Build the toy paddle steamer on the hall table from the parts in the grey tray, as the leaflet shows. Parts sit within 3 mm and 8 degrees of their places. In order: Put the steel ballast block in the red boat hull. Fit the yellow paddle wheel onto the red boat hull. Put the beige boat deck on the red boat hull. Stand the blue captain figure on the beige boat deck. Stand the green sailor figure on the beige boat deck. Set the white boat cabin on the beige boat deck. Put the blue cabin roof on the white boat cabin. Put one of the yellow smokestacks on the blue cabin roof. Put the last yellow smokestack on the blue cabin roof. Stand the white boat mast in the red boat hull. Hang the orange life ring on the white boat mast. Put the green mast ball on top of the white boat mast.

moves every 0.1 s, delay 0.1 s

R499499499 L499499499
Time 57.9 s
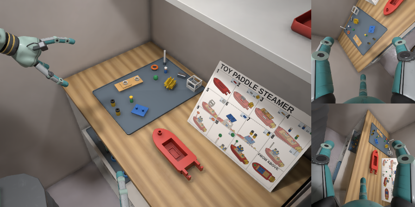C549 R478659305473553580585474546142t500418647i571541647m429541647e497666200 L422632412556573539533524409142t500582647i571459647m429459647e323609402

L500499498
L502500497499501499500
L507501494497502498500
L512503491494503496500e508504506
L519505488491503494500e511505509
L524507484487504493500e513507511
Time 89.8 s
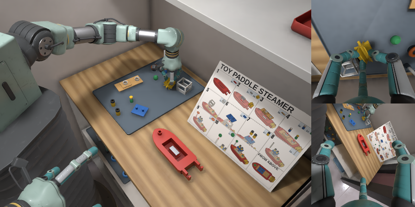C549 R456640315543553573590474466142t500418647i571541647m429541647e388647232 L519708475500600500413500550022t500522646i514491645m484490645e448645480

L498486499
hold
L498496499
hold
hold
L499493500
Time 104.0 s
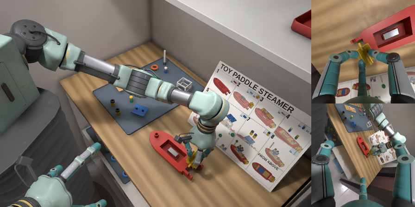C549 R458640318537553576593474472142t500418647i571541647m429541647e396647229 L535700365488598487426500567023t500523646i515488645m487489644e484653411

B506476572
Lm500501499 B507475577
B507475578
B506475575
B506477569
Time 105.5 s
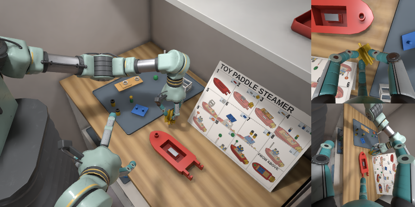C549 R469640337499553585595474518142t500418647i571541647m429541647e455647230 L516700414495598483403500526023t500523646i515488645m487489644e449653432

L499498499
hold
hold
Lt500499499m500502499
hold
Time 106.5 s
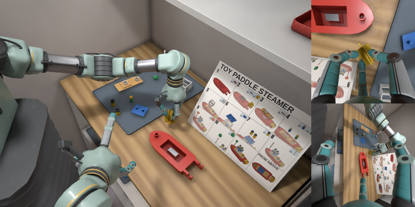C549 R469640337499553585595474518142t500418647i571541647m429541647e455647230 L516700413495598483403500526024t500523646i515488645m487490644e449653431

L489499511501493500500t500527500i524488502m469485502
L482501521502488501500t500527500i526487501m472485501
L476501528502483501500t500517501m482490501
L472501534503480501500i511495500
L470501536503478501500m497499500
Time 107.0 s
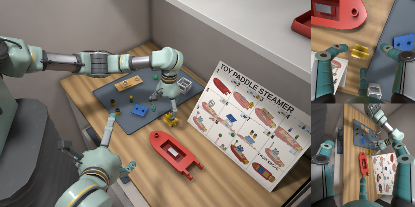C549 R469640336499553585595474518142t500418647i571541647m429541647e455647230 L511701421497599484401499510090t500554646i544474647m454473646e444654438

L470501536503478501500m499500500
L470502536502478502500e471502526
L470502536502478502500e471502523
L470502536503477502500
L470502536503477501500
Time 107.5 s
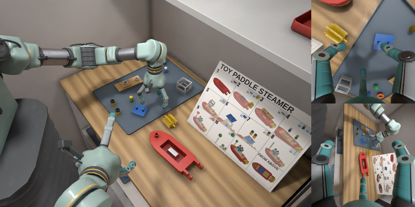C549 R469640337499553585595474518142t500418647i571541647m429541647e455647230 L497702439500599488404497473093t500555647i547473647m453473647e428655453

L470502536503478501500
L470502536503478501500
L470501536503478502500
L470502536503478502500
L470502535503478502500e473494515
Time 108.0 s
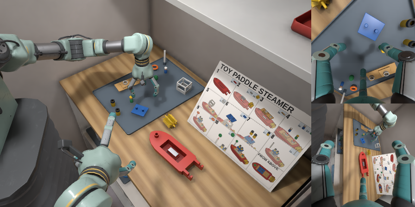C549 R469640337499553585595474518142t500418647i571541647m429541647e455647230 L485704455501600493418497443093t500555647i547473647m453473647e414652464

L470501535503478501500
L470501535503478501500
L471501536503478501500
L473502533503479501500
L476504528503482501500
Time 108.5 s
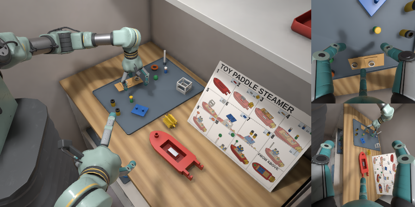C549 R469640337499553585595474518142t500418647i571541647m429541647e455647230 L474705470501600497439499421093t500555647i547473647m453473647e403649469

L482505521502487501500
L489507512501492501500
L494507505
L497506500
L499503499
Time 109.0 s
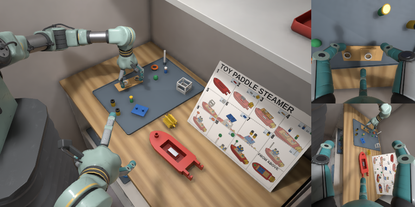C549 R469640337499553585595474518142t500418647i571541647m429541647e455647230 L468708477500600499452499412093t500555647i547473647m453473647e397647472

hold
hold
L499499499
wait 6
L499498498
hold
hold
hold
L499505500e502508495
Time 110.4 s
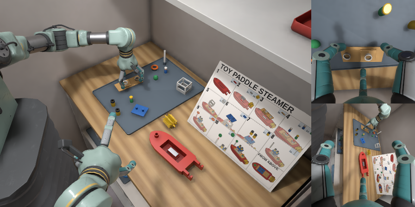C549 R469640337499553585595474518142t500418647i571541647m429541647e455647230 L468709477500600499452499412093t500555647i547473647m453473647e397648472

L498512501e502512493
L498518500
L498519500
L499515499
L499510499t500496500i497502500m504502500
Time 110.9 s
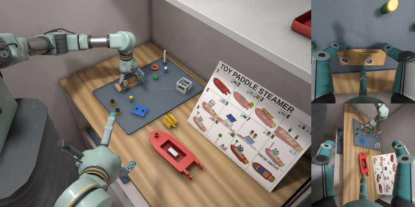C549 R469640337499553585595474518142t500418647i571541647m429541647e455647230 L468715477500600499452499412093t500555647i547473647m453473647e398652469

L499504499t500495500i496502500
L498501500m504502500
Lt500496500i496502500m504502500
Lt500496500i496502500m504502500
L498500500i496502500m504503500
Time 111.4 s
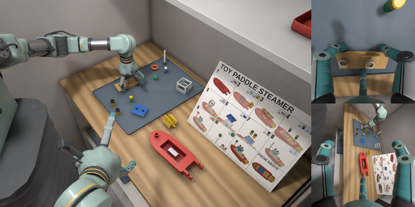C549 R469640337499553585595474518142t500418647i571541647m429541647e455647230 L468717478500600500452500412087t500550647i545474647m455474647e398653469

Lt500495500i496502500m504503500
Li496502500m504502500
Li495502500m505502500
Lm501500500
hold
Li496502500
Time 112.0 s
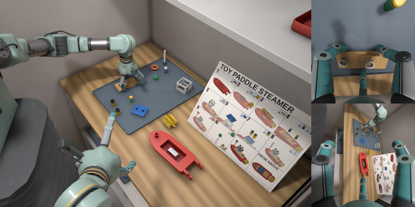C549 R469640337499553585595474518142t500418647i571541647m429541647e455647230 L468717478500600500452500412079t500545647i542476647m457475646e397653469

Lt500497499m504502500
Lt500493498i492505499m509505499
Lt500491498i489506498m512507498
Lt500493499m512507499
Lt500492499i491504499m513508499
Lt500494500i494500500m510507500
L499497498t500496500i497498501m508506500
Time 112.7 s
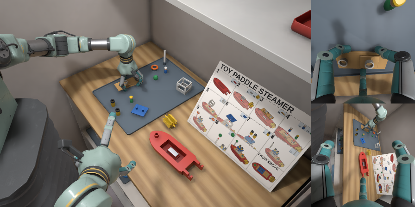C549 R469640337499553585595474518142t500418647i571541647m429541647e455647230 L467717478500600500452500412070t500540646i536481646m458475646e397653469

L499495498t500498500i499496501m506505500
L499490499t500499500i500496500m505505500
L499484499t500500499m504505500
L499483499i501498500m504504500
L499488499t500500499
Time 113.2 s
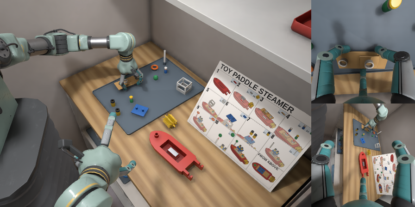C549 R469640337499553585595474518142t500418647i571541647m429541647e455647230 L467714478500600500452500412073t500541646i537478646m457475647e397651470

Lt500498500i500499500m507505499
Lt500495500i495502499m512507498
Lt500493500i492503499m513508498
Lt500494499i493502499m511507498
L499496499t500497499i496499499m507506499
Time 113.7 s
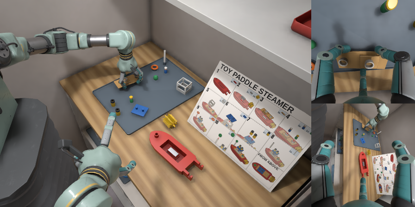C549 R469640337499553585595474518142t500418647i571541647m429541647e455647230 L467713478500600499452499412071t500540647i537479646m458476647e397650471

L499491499t500498500i498497500m506505500
L500485497501501500500t500499500i499497500m505504500
L501479493501503500500t500499500i500498500
L506478483500507500500i501499500m505503499
L513482469500512500500t500500499
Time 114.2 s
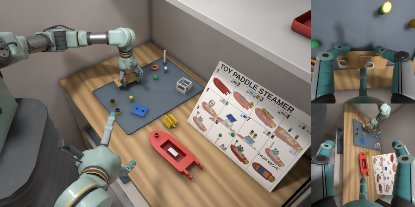C549 R469640337499553585595474518142t500418647i571541647m429541647e455647230 L468708477500600500450500413073t500541647i538478646m457475647e397648472

L520489454500517500500m504502499e523511489
L525493445500520500500t500499500i499499500m504503500e529516484
L526495442500521499500t500496500i496500500m509506499e533518481
L527495441500522499500t500493499i492502499m512508498e536515479
L526496440500523499500t500494499e537514477
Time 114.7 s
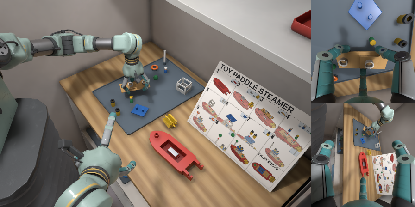C549 R469640337499553585595474518142t500418647i571541647m429541647e455647230 L478704454500600500427500432072t500540646i538479646m458476647e409652466

L526495440500523500500t500496499i495499499m508506499e540513474
L526496440500523500500t500498500i498498500m506505500e540512471
L526496441500522500500t500499500i499497500m505504500e541511469
L527496441500522499500i500498500e541510466
L527496441500522499500t500499500i501498500m505503500e540509464
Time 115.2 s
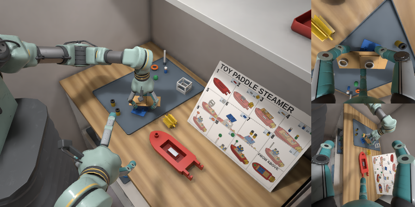C549 R469640337499553585595474518142t500418647i571541647m429541647e455647230 L490703428501600500408501460073t500540646i538478646m457475647e425657454

L526496441500522499500t499500500i501499500e540507461
L526495441501523499500e539505459
L526496441501523499500i499499500e538504455
L526496441500523499500t500498500i498499500m506504499e537503452
L526496442500522499500t500497500i496499500m508505499e534502450
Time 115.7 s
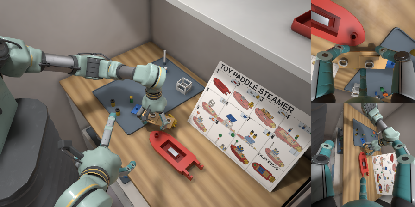C549 R469640337499553585595474518142t500418647i571541647m429541647e455647230 L502702402501600500400501494074t500541647i539478646m457475647e441659436

L526496443500522499500m507505499e532501448
L523498447500520499500i497499500m506504499e528500449
L520499453500518499500t500499500i499499500m505504500e523499454
L515501463500514499500m504503500e517499462
L510503474500510499500i500499500
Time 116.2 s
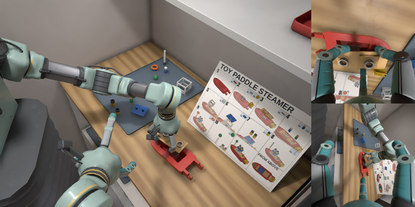C549 R469640336499553585595474518142t500418647i571541647m429541647e455647230 L511702382502600500402502521073t500541647i538478647m457475647e451659419

L505506485500506500500t500500499
L502508493i501499500m504502500
L500510498
L499511501500500499500t500498500i498499500m507505499
L498508501t500495499i493501499m511507498
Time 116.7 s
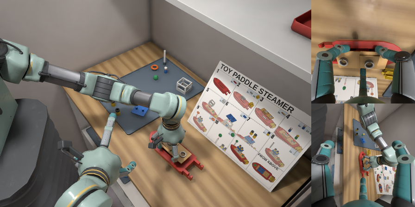C549 R469640336499553585595474518142t500418647i571541647m429541647e455647230 L514706376502600500404502528074t500541646i539478647m457475647e453660411

L498505500t500493499i491502499m513508498
L499502500t500494499i492501499m510507498
Lt500497500i495499500m508506499
Lt500498500i497498500m506505499
Lt500499500i499498500m506504499
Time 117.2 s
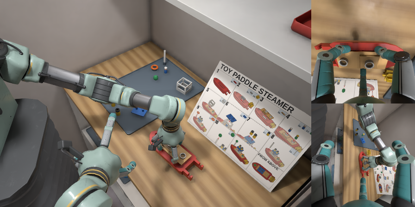C549 R469640336499553585595474518142t500418647i571541647m429541647e455647230 L514708376502600500404502528072t500540646i537479646m457476647e452662411

Lt500499500i500498500m505503500
hold
Lt500499500i500499500m504502500
Lt499500500i500499500
hold
Li499499500m505503500
Lt500498500i498499500m505504500
Li497499499m507505499
Lm506504499
L498498501i498499500
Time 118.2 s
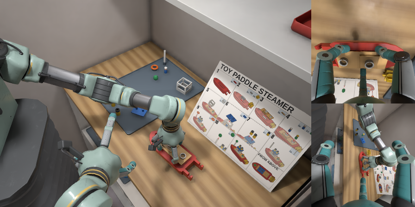C549 R469640336499553585595474518142t500418647i571541647m429541647e455647230 L514708376503600500404502528073t500541647i538478647m457475647e452662411

L498499502t500499499i499498500m505503499
Li500499501m504503500
L498499502i500499500
Lt500499500i498499500m505503500
Lt500496500i495501499m510506499
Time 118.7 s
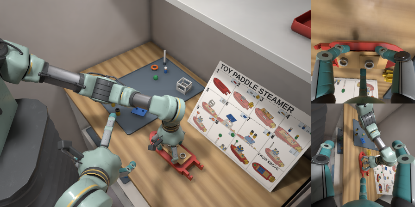C549 R469640336499553585595474518142t500418647i571541647m429541647e455647230 L514708376503600500404502528074t500541646i539478647m457475647e452662411

Lt500495499i493502499m512507498
Li494501499m510506498
L498499500500500501500t500497500i496499500m507505499
L498500500t500499500i498498500m506504499
L498501500499499501500i499498500m505504500
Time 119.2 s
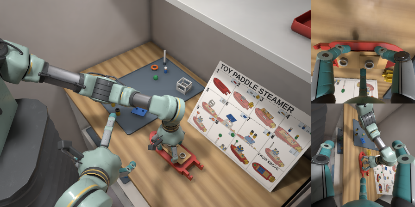C549 R469640336499553585595474518142t500418647i571541647m429541647e455647230 L513709376502600500404502528072t500540646i538479646m458475646e452662411

L498501500t500499500i500498500m505503500
Lt499500500m504503500
L498500501
Li500499500m504503500
Li499499500
Li498499500m505503500
Lt500499500m505504500
hold
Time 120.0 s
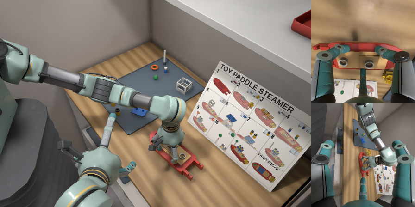C549 R469640336499553585595474518142t500418647i571541647m429541647e455647230 L513709376501600500404501527073t500540646i538478646m457475647e452662411

hold
L499498501
L499495501
L499489501i499499500m505503500
L498482501t500499500
L497477506500499500500
L495476514500498500500
L491482531500494500500e496494523
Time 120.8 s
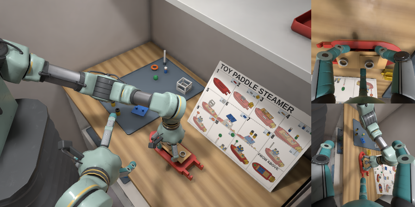C549 R469640336499553585595474518142t500418647i571541647m429541647e455647230 L513704377501600500404501527074t500541647i538478646m457475647e453659414

L488491546500491500500e488499532
L485498558500489500500e481502539
L483502563500488501500e478502541
L483502564500488501500e477501539
L483502564500488500500e476500537
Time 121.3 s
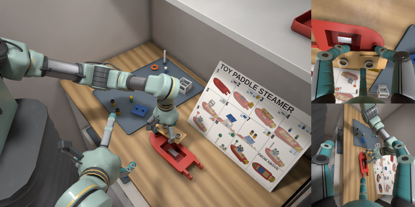C549 R469640336499553585595474518142t500418647i571541647m429541647e455647230 L508701398501600500401501513074t500541647i538478646m457475647e445659431

L484502564500488500500m504503499e475499534
L484502564500488500500e475498532
L483503564500488501500e476497529
L483503563501488500500i500499500e477496527
L483503563501488500500e478496524
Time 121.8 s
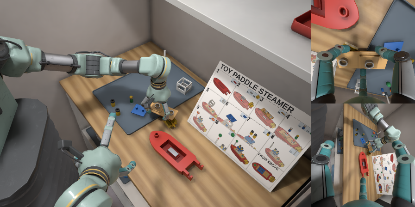C549 R469640337499553585595474518142t500418647i571541647m429541647e455647230 L502703426501600500400501495074t500541647i538478646m457475646e434658446

L484502561501488500500e480495521
L486503555500489500500e484496516
L488504546500491500500i499499500
L490506534500493500500
L493507523
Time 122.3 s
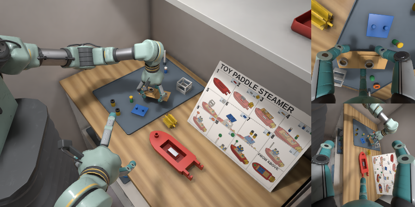C549 R469640337499553585595474518142t500418647i571541647m429541647e455647230 L497705451500600500402500479074t500541647i539478646m457475646e426657454

L496509512
L498510505501499500500
L498511500
L499511499
L499514499
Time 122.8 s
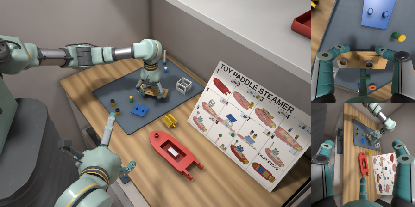C549 R469640337499553585595474518142t500418647i571541647m429541647e455647230 L495710456500600500403500476074t500541647i539478646m457475646e425658454

L499516499
L498515499
L499510499
L499505499500500499500
hold
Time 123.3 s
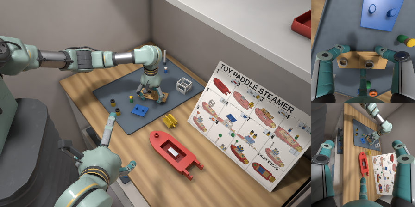C549 R469640337499553585595474518142t500418647i571541647m429541647e455647230 L495717456500600501403500476074t500541647i539478646m457475646e424661452

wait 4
L499499498
hold
hold
L499499498t500499500m502502500
Lt500501500i500501500m501500500
L499498498t500502500i502499500m499499500
Lt500503500i503498500m498499500
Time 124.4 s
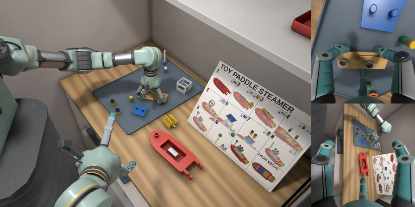C549 R469640337499553585595474518142t500418647i571541647m429541647e455647230 L495717455501600500403501476074t500541647i539478646m456475646e424661452

Lt500505500i504497500m497498500
Lt500511500i507496500m493496500
Lt500511500i507496500
Li505497500m497498500
Lt500504500m501501500
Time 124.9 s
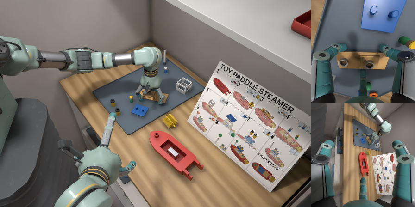C549 R469640337499553585595474518142t500418647i571541647m429541647e455647230 L496717455501600500403501476093t500552647i546474647m450471647e424661451

L499499499m503502500
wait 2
L498498498
hold
L498497498
L499495499
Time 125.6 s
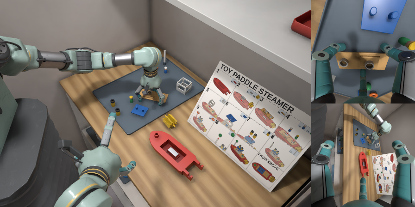C549 R469640337499553585595474518142t500418647i571541647m429541647e455647230 L495717454501600500403501476093t500555647i547473646m452473646e424661451

L499487499
L499476499
L499467499
L499461499
L499459500e507483508
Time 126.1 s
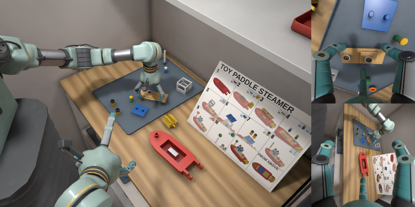C549 R469640337499553585595474518142t500418647i571541647m429541647e455647230 L495709454501600501403501476093t500555647i547473646m452473646e424658454

L499459500e508482508
L499464500e508484506
L499473499
L499483499
hold
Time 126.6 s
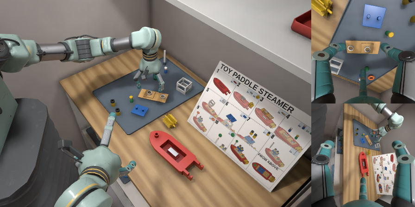C549 R469640337499553585595474518142t500418647i571541647m429541647e455647230 L495694454501600501403501476093t500555647i547473646m452473646e426651458

hold
hold
B500501499
B500505491
B499512475
L498499500 B499521457
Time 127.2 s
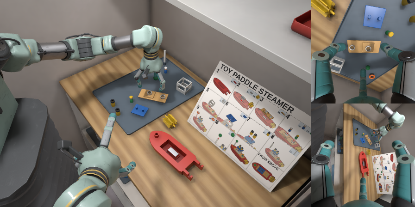C549 R469640336500553585595474516142t500418647i571541647m429541647e454647230 L497694453501600501403501477093t500555647i547473646m452473646e427650459

B498528443
B499533435
B499534431
B499533433
B499529440
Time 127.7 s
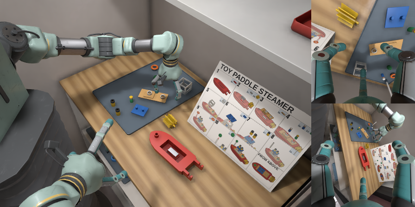C549 R465640332518553583596474495142t500418647i571541647m429541647e430647231 L518694441501600500400501499093t500555647i547473646m452473646e448650460

B499523452
B499515469
L498497497500500500500 B499507487
hold
L498497499
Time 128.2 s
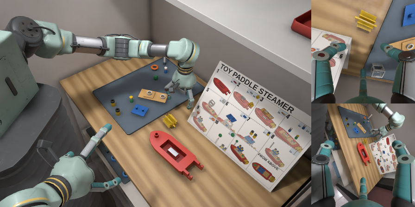C549 R463640330528553580595474484142t500418647i571541647m429541647e412647235 L528694431501600500401501511093t500555647i547473646m452473646e465650459

hold
hold
hold
hold
hold
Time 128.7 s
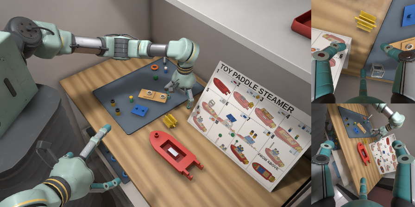C549 R463640330528553580595474484142t500418647i571541647m429541647e413647235 L528694431501600500401501511093t500555647i547473646m452473646e464650459

hold
Li499500500m501500500
L498499498500498500500t500491500i492505500m508505500
L496500497500496500500t500489500i489506500m511506500
L494501494500492500500t500489500i489506500m511506500
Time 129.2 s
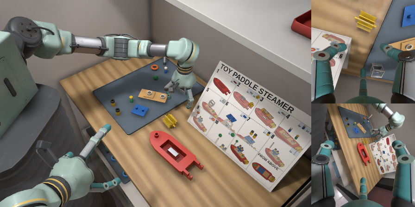C549 R463640330528553580595474484142t500418647i571541647m429541647e413647235 L528694431501600500400501510086t500551647i544475647m456475647e464650459

L492502492500489500500t500488500i490506500m510506500
L491503490500486500500t500488500i490506500m510506500
L490503490500484500500t500488500i490506500m510506500
L489504489500483500500t500496499i495503499m505503499
L489503489500483500500t500487496i483509494m517510494
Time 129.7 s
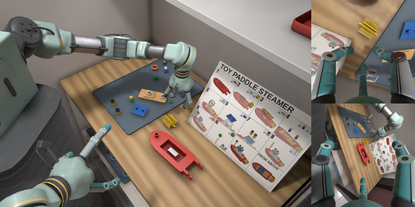C549 R463640330528553580595474484142t500418647i571541647m429541647e413647235 L525696427501600500400501491050t500533647i529484647m471483647e463650460

L489504489500484500500t500499500i499501500m502501500
L490503489500484500500t500489497i487507496m513507496
L490504488500484500500t500503502i505497503m495497503e500505496
L490504488500483500500e500505496
L490504488500484500500e500505496
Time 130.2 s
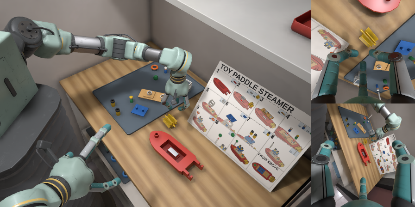C549 R463640330528553580595474484142t500418647i571541647m429541647e413647235 L521698423500600500406501466032t500526645i520488645m480488645e462651461

L490504489500484500500e500503497
L491505491500486500500
L492506493499489500500
L495507495499493500500
L497508497
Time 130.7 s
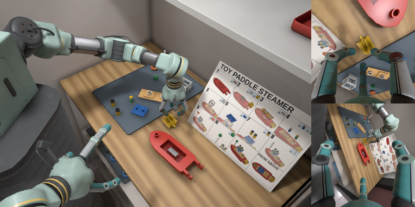C549 R463640330528553580595474484142t500418647i571541647m429541647e413647235 L517701419500600500415500447042t500529647i525485647m475485647e462653460

L498506499
L499504500
hold
L499500500
hold
